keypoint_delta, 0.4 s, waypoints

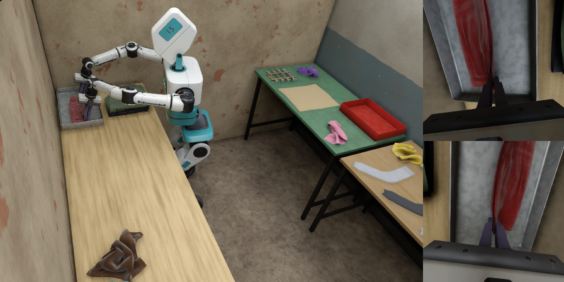R -755 1303 1841, -28 95 -12, -88 -30 -37, 8. L -659 1303 1612, -28 95 -12, 88 30 37, 7. Base. Camera 2134, 7 66 75, 99 -11 0

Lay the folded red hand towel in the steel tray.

R500501500497498498505501501 L501501499497500499505503502 B500500500
